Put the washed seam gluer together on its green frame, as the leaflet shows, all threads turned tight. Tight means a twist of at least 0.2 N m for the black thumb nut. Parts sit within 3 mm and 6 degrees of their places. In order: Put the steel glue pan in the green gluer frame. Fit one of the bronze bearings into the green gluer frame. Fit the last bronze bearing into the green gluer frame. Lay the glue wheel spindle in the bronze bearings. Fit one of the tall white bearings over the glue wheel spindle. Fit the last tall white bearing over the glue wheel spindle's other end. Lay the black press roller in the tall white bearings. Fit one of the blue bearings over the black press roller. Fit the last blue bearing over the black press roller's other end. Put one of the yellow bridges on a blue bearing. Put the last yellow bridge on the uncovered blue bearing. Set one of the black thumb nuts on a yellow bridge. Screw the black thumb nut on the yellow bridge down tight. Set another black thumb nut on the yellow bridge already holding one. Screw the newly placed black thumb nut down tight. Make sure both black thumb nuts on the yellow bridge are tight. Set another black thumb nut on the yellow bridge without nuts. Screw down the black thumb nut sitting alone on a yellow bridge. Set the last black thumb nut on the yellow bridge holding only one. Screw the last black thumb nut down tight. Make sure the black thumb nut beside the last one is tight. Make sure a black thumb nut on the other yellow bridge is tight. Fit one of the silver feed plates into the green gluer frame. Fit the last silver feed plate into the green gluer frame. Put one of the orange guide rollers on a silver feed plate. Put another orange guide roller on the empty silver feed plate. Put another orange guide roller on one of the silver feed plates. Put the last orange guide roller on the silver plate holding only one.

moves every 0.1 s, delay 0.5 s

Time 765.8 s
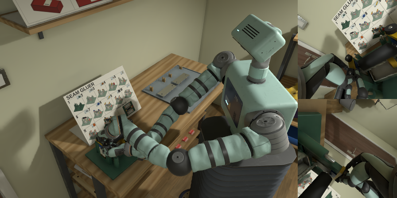C538 R451711436442524578420500440010t512522605i514553604m505537553e537683474 L450709436500600500591500457009t517476604i513445605m505462553e527664377

Rt502513497i501490497e497494495 L502498502t497488496i503513496
Rt500499500i500501500 Lt500501500i500499500
Rt500499500 Lt500501500i500499500
Rt500499499i500502500 Lt500501500i500499500
Rt500499499i500502500 Lt499502500i500499500
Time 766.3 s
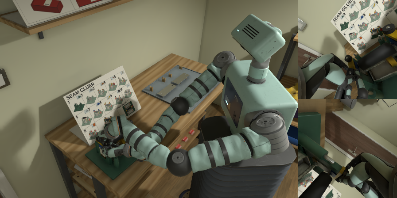C538 R451711436443524578419500441010t512522605i514553604m505537553e538682473 L450709436500600500590500456009t517476604i513445605m505462553e527664377

Rt501496499i500505500m500500501 Lt499505500i500496500m500500501
Rt501494500i500509501m500499505 Lt497508500i500493500m500501504
R502498501t501497500m500500505 Lt497505500m500500505
Ri499503501m500500505 Lt497502500i500499500m500500505
